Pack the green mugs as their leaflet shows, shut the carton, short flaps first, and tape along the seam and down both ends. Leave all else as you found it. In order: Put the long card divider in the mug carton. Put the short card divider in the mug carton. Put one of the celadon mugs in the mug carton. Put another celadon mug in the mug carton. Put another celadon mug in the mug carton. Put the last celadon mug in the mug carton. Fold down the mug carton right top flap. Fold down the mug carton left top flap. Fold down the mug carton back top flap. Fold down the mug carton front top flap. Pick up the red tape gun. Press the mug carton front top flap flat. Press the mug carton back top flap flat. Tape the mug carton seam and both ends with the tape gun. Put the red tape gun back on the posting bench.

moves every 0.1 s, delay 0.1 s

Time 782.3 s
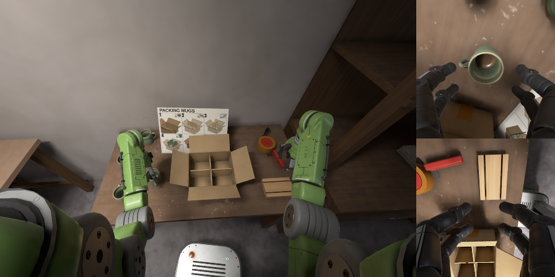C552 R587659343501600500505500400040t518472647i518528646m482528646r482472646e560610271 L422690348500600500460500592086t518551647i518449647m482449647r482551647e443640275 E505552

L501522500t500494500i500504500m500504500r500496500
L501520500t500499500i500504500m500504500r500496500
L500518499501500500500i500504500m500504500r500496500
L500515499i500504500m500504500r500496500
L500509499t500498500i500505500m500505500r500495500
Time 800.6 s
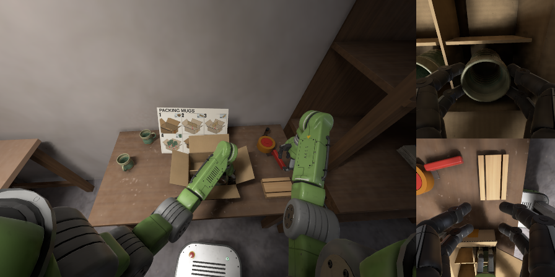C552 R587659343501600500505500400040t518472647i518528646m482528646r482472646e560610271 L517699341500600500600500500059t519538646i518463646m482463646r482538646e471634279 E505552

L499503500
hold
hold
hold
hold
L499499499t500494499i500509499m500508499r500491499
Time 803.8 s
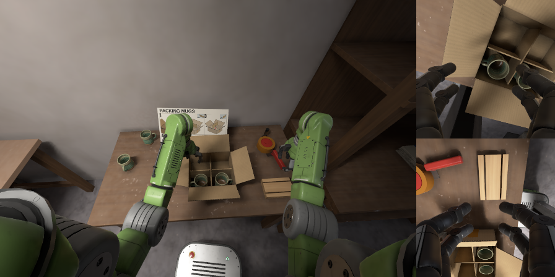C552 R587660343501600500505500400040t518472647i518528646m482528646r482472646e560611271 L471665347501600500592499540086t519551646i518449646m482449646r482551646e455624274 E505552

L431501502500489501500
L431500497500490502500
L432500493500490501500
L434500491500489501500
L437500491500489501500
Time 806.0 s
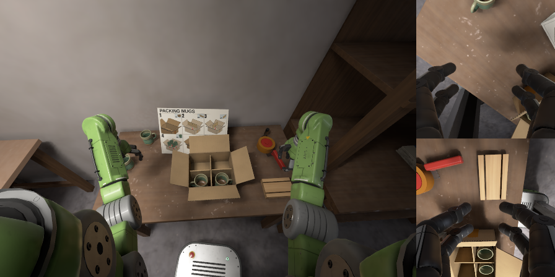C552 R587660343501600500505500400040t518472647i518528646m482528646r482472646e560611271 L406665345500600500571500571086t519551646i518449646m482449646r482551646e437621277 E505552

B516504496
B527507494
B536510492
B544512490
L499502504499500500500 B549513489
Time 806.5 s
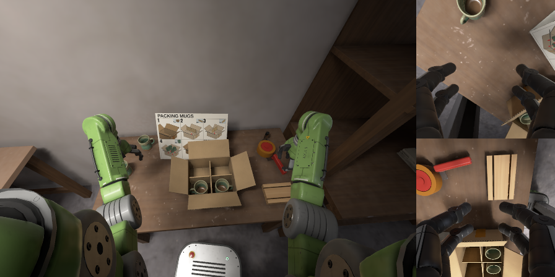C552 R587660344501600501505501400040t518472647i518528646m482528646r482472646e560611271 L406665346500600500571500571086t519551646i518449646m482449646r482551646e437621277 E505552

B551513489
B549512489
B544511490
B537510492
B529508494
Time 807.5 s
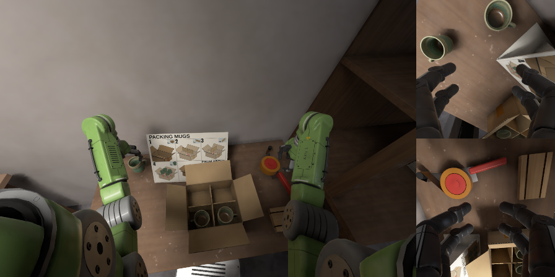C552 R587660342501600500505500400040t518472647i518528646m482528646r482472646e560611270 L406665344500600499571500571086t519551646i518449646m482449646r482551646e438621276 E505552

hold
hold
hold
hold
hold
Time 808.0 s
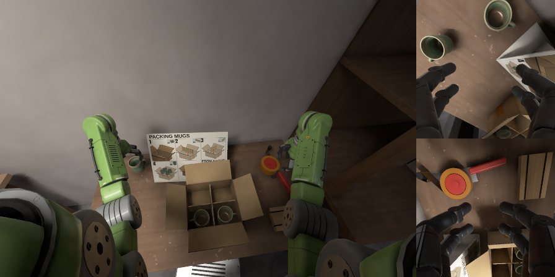C552 R587660343501600500505500400040t518472647i518528646m482528646r482472646e560611271 L406665345500600499571500571086t519551646i518449646m482449646r482551646e438621277 E505552

hold
L500499499
L495503508500503500500
L490507518500505500500
L483511528500508500500
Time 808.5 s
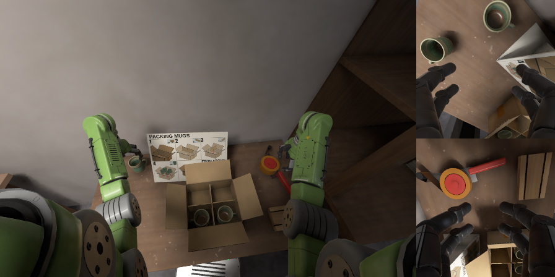C552 R587660343501600500505500400040t518472647i518528646m482528646r482472646e560611272 L405666348500600499573500569086t519551646i518449646m482449646r482551646e437621279 E505552

L478516535501511500500
L477523538502513500500
L479529535502514501500
L484534525502514501500
L491536515502513501500
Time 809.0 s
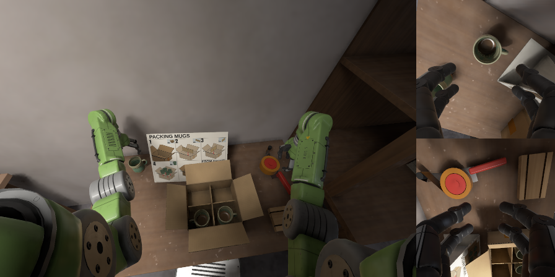C552 R587660342501600500505500400040t518472647i518528646m482528646r482472646e560611271 L394678365500600499586500552086t519551646i518449646m482449646r482551646e429618295 E505552

L496532507502510501500
L499524502502506501500
L500513499502503500500
hold
L501500499
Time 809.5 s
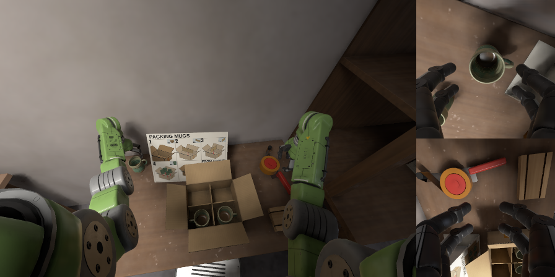C552 R587660342501600500505500400040t518472647i518528646m482528646r482472646e560611271 L392691368501600500592500540086t519551646i518449646m482449646r482551646e426620299 E505552

hold
L501501499t500494500i500503500m500503500r500497500
L501508499500499501500t500492500i500506500m500505500r500494500
L501516499500498501500m500505500
L501520499500498501500t500498500i500506500m500505500r500494500
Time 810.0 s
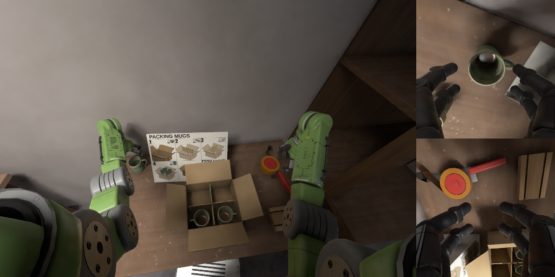C552 R587660342501600500505500400040t518472647i518528646m482528646r482472646e560611271 L392694368500600500591500541076t519545646i518453646m482453646r482547646e426620299 E505552

L501520500500498500500i500505500m500505500r500495500
L501518499i500505500m500505500r500495500
L501515499t500496500i500505500m500505500r500495500
L501509498t500495500i500505500m500505500r500495500
Lt500495500i500505500m500505500r500495500
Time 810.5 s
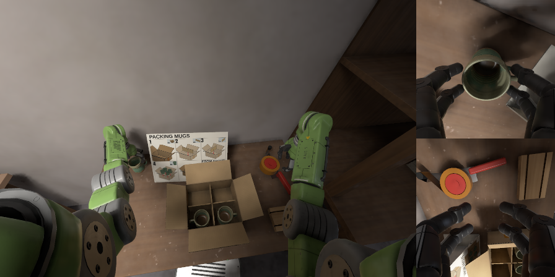C552 R587660342501600500505500400040t518472647i518528646m482528646r482472646e560611271 L393704368500600499590500543066t519542646i518460646m482459646r482540646e425621301 E505552

Lt500495500i500505500m500505500r500500501
Lt500499500i500501500m500501500r500499500
Lt500495499i500507499m500507499r500492499
Lt500490499i500514498m500514498r500484498
Lt500487498i500518497m500518497r500481497
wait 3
L500498499
hold
hold
L501498499
hold
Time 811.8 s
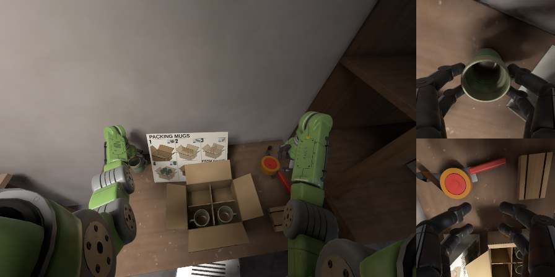C552 R587660342501600500505500400040t518472647i518528646m482528646r482472646e560611271 L393704368500600500590500543059t519539646i518463646m482463646r482538647e426622301 E505552

hold
L501495499
L501491499
L501482499
L500472499
L500457499501502500500
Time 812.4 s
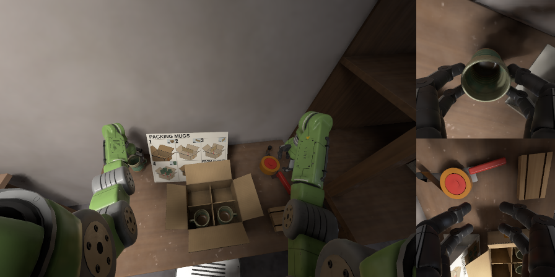C552 R587660342501600500505500400040t518472647i518528646m482528646r482472646e560611271 L393699368500600500590500543059t519539646i518463646m482463646r482538647e426622300 E505552

L500446498500503500500
L501439498500503500500
L502437498499503500500
L507439492499503500500
L515446484499503499500
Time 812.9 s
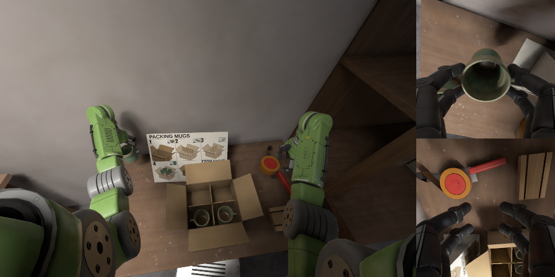C552 R587660342501600500505500400040t518472647i518528646m482528646r482472646e560611271 L393671368499600501592500538059t519539646i518463646m482463646r482538647e427616298 E505552

L529464472499504499500
L540483464499504500500
L550495465498503500500
L555498473498503499500
L559500483499503499500
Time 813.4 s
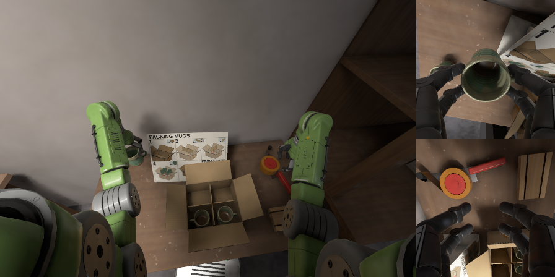C552 R587660342501600500505500400040t518472647i518528646m482528646r482472646e560611271 L412658354499600502594501533059t519539646i518463646m482463646r482538647e437615284 E505552

L560501491499503499500
Re500501501 L561501496499503499500e519496490
L562500499499503499500
L564499499499503499500
L566500496499503499500
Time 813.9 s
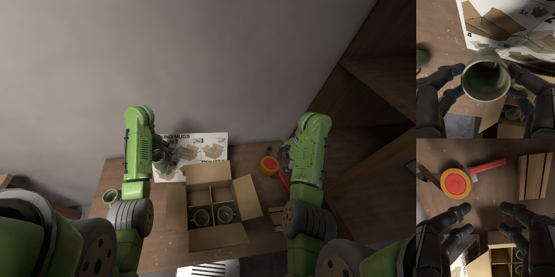C552 R587661343501600500505500400040t518472647i518528646m482528646r482472646e560612271 L444659350499600501596501528059t519539646i518463646m482463646r482538647e448617275 E505552

L567499486500503499500
L566499475500503499500
L563499467500504499500
L560499465500504499500
L559499468500503499500
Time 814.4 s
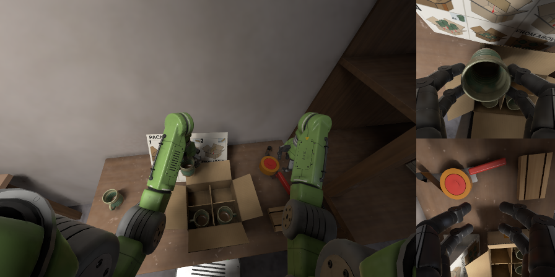C552 R587661342501600500505500400040t518472647i518528646m482528646r482472646e560612271 L478659340499600501598501522059t519539646i518463646m482463646r482538647e456619270 E505552

L559500473499503499500
L559501477499503499500
L556506479499503499500e517503504
L547518484500503499500e515508503
L534529489500503499500
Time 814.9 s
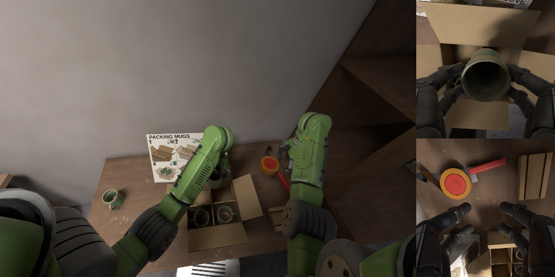C552 R587661343501600500505500400040t518472647i518528646m482528646r482472646e560612271 L508661327499600500599501516059t519539646i518463646m482463646r482538646e463620268 E505552

L519531493500503498500
L507526497
L500515498
L498505499
hold
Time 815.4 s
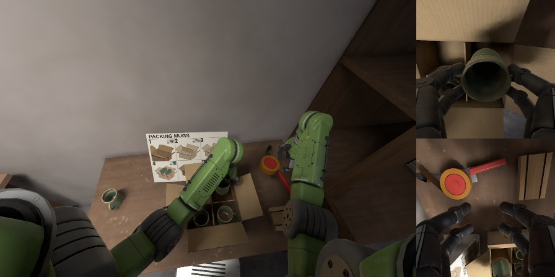C552 R587660343501600500505500400040t518472647i518528646m482528646r482472646e560612271 L515673325500600500599500513059t519539646i518463646m482463646r482538647e466626268 E505552

hold
hold
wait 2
L498500499
hold
hold
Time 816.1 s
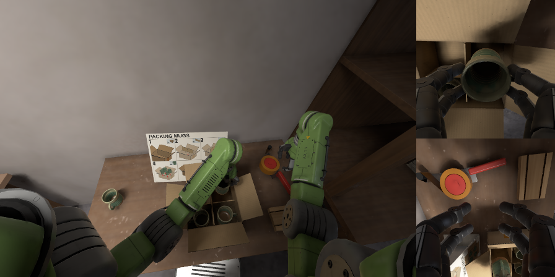C552 R587660343501600500505500400040t518472647i518528646m482528646r482472646e560612271 L515673325500600500599500513059t519539646i518463646m482463646r482538647e465626268 E505552

hold
L499511499
L499525499500499500500
L499536499500498500500
L499539500500498500500
L499539499500498500500
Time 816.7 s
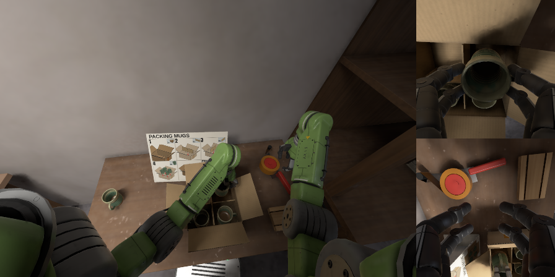C552 R587660343501600500505500400040t518472647i518528646m482528646r482472646e560612272 L515682326500600500599500514059t519539646i518463646m482463646r482538647e465630267 E505552

L499535499501498499500
L499526499501498499500
L499517499
L500511499
L499509499
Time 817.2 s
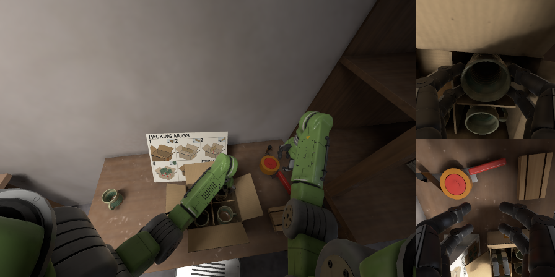C552 R587660343501600500505500400040t518472647i518528646m482528646r482472646e560612271 L515699326500600500598500517059t519539646i518463646m482463646r482538647e465635267 E505552

L499505499
hold
hold
hold
L499499499t499491499i501513498m501513498r501486498
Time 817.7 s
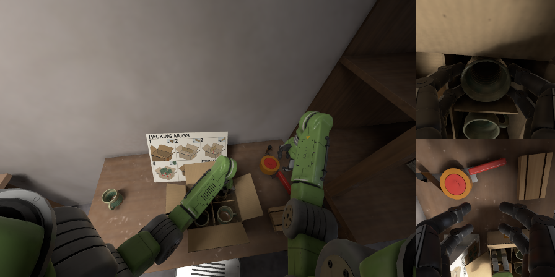C552 R587660343501600500505500400040t518472647i518528646m482528646r482472646e560612271 L515702325500600500598500517059t519539646i518463646m482463646r482538647e465636267 E505552

Lt500497500i500504500m500504500r500495500
Lt500501500i500499500m500499500r500501500
Lt500501500i500499500m500499500r500501500
L499498499t500502500i500499500m500499500r500502500
L499493499t500501500r500501500
L499488499
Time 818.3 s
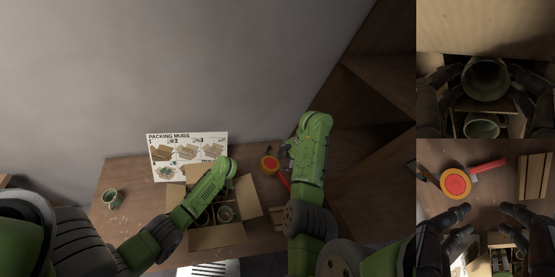C552 R587660343501600500505500400040t518472647i518528646m482528646r482472646e560612271 L515702326500600500598500517064t519541647i518461647m482461647r482540647e465636267 E505552

L500482499
L500479499t500499500i500499500m500499500
L499486499
L499495499
Li500499500m500499500
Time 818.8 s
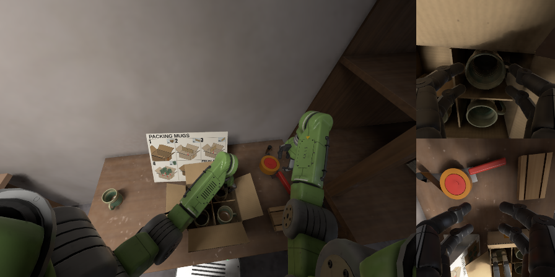C552 R587660343501600500505500400040t518472647i518528646m482528646r482472646e560612272 L515694326500600500598500517064t519541647i518461647m482460647r482540647e464634267 E505552

hold
L499498499t500503500i500497500m500497500r500503500
L499487499500499500500t500508500i500491500m500492500r500508500
L498473499500498500500t500510500i500489500m500490500r500510500
L494459500500494500500i500492500m500492500
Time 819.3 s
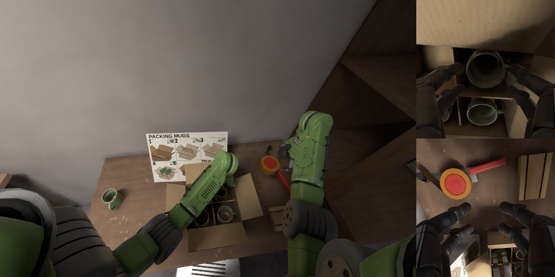C552 R587660343501600500505500400040t518472647i518528646m482528646r482472646e560612271 L515692325500600500598500518070t519544647i518457647m482457647r482543647e464633267 E505552

L487450500499491500500
L474450502499489500500
L460457504499488501500
L449471510499488501500r500501500
L444484516500488501500
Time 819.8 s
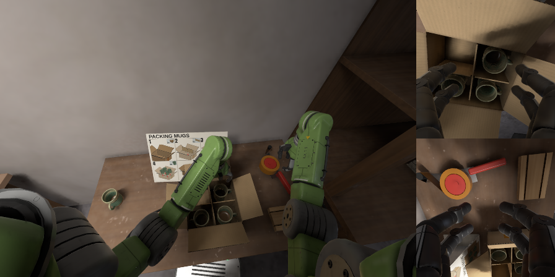C552 R587660343500600500505500400040t518472647i518528646m482528646r482472646e560612272 L505669327501600500594499533085t519551647i518449647m482450647r482550647e461626266 E505552

L441494522500489501500
L439499528499490501500
L437501538499490501500
L434500545500490501500
L429499533501490501500
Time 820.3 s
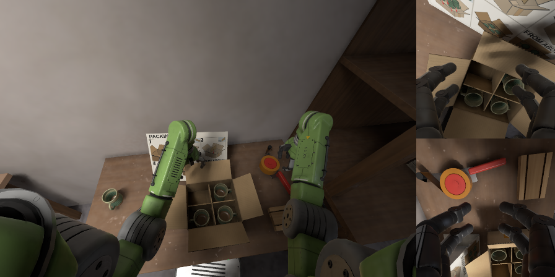C552 R587660343501600500505500400040t518472647i518528646m482528646r482472646e560612272 L475665341501600499586500551085t519551647i518449647m482450647r482551647e455622269 E505552

L422499515501491501500
L421500499501491501500
L421500491501490501500
L425500485500490502500
L430499482500490502500
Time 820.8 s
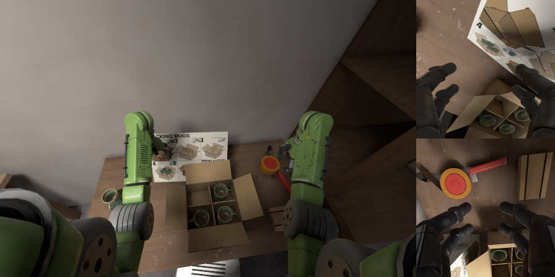C552 R587660342501600500505500400040t518472647i518528646m482528646r482472646e560612271 L436665348502600500576499565085t519551647i518449647m482450647r482551647e447621274 E505552

L435500481500490501500
L439500480500490501500
L444500482500491501500
L450500486500492501500
L461500489499494501500
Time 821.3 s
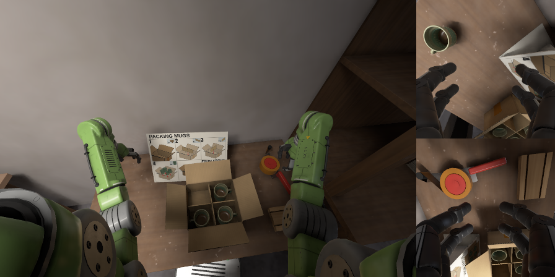C552 R587660343501600500505500400040t518472647i518528646m482528646r482472646e560612271 L403665339501600500563499577085t519551647i518449647m482450647r482551647e438619273 E505552

L474499492499495501500
L487500495
L495499497
L500499498500500501500
hold
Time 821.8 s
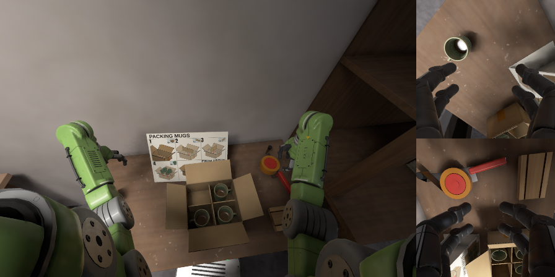C552 R587660343501600500505500400040t518472647i518528646m482528646r482472646e561612271 L391665336501600499558500582085t519551647i518449647m482450647r482551647e433618275 E505552

L501500499 B499500500
B492498500
B478496501
B462493501
B451491501
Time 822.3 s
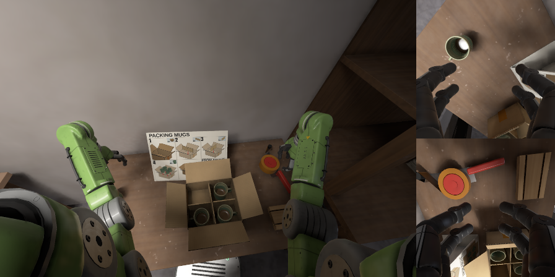C552 R587660341501600499505499400040t518472647i518528646m482528646r482472646e561611268 L391666335500600499558501582085t519551647i518449647m482450647r482551647e434618271 E505552

B445489501
B446490501
B452491501
B464493501
B480496501
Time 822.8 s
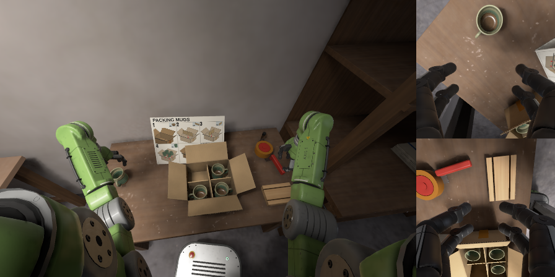C551 R587659344501600501505501400040t518472647i518528646m482528646r482472646e560612275 L390664337500600500557500582085t519551647i518449647m482450647r482551647e433619278 E505552

hold
hold
hold
hold
hold
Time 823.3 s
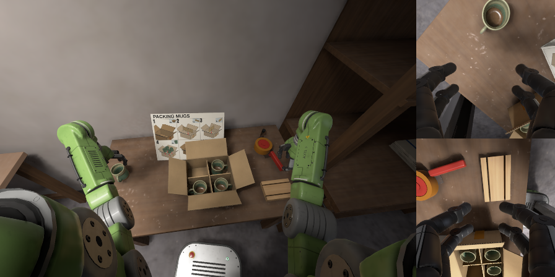C552 R587660342501600500505500400040t518472647i518528646m482528646r482472646e561612270 L391665336500600499558501582085t519551647i518449647m482450647r482551647e433618273 E505552

hold
hold
hold
hold
hold
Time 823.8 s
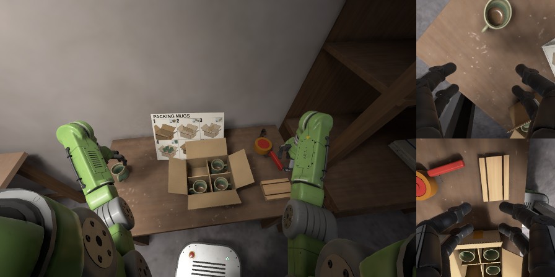C552 R587660343501600500505500400040t518472647i518528646m482528646r482472646e560612273 L391665337500600500557500582085t519551647i518449647m482450647r482551647e433619276 E505552

L493503507500494500500
L485506513500488500500
L477511523501482500500
L471516530501477500500
L468523534501471501500
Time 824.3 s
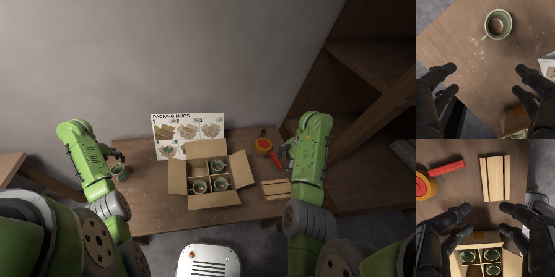C552 R587660343501600500505500400040t518472647i518528646m482528646r482472646e560612272 L385668342501600499544501590085t519551647i518449647m482450647r482551647e428619281 E505552

L470529533501468501500
L478536524501469501500
L487538514502472501500
L495533505502478502500
L498523501502485502500
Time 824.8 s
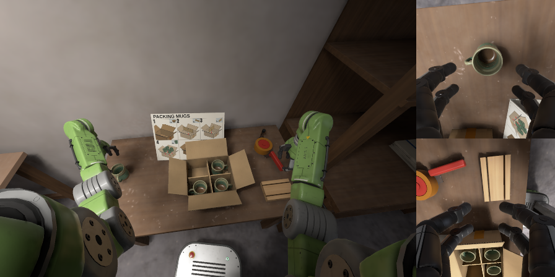C552 R588660342501600500505500400040t518472647i518528646m482528646r482472646e561612271 L373685356501600498493502600085t519551647i518449647m482449647r482551647e418619294 E505552

L500512499501492501500
L501504499
hold
hold
hold
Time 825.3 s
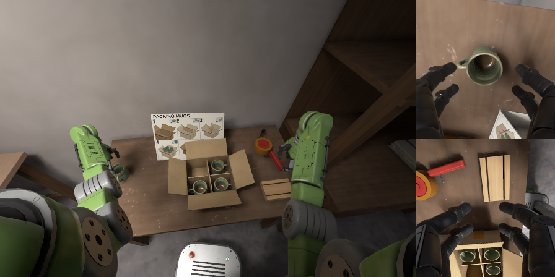C552 R587660343501600500505500400040t518472647i518528646m482528646r482472646e560612271 L372691357500600499479501598085t519551647i518449647m482449647r482551647e417621296 E505552

hold
L502498498
hold
hold
hold
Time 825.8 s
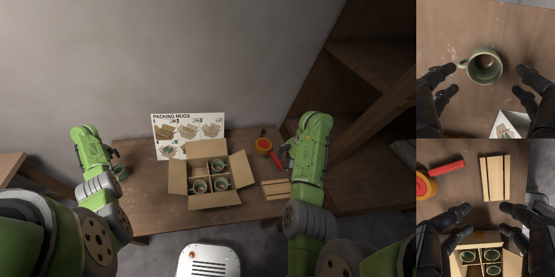C552 R587660342501600500505500400040t518472647i518528646m482528646r482472646e560612271 L372691357500600500479501598085t519551647i518449647m482449647r482551647e417621295 E505552

L502508498t499495500i500505500m500505500r500496500
L503517498501500500500
L503521498m500505500r500496500
L501519499t500498500i500505500m500505500r500495500
L501517499i500505500m500505500r500495500
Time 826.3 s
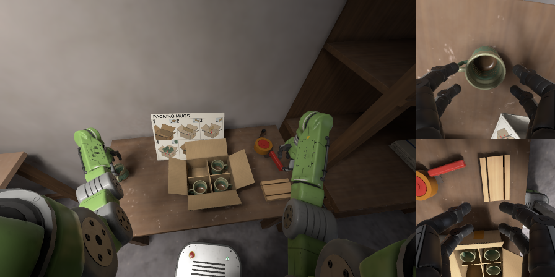C552 R587660342501600500505500400040t518472647i518528646m482528646r482472646e560612271 L373697357500600500479500598077t518546647i518454647m482454647r482548647e417622295 E505552

L501514498t500498500i500505500m500505500r500495500
L501508499t500497500i500505500m500505500r500495500
Lt500496500i500505500m500505500r500495500
Lt500495500i500505500m500505500r500495500
Lt500495500i500500499m500500499r500495500
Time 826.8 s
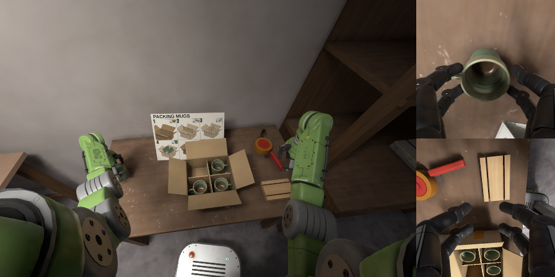C552 R587660342501600500505500400040t518472647i518528646m482528646r482472646e561612271 L373704357500600500479500598067t518543647i518460647m482460647r482540647e417623296 E505552

Lt500495500i500499500m500499500r500499500
Lt500499500i500502500m500502500r500498500
Lt500496499i500511499m500511499r500492499
Lt500492498i500518497m500518497r500485497
Lt500488498i500520496m500520496r500482496
Li500518497m500518497
Lm500517497r500482497
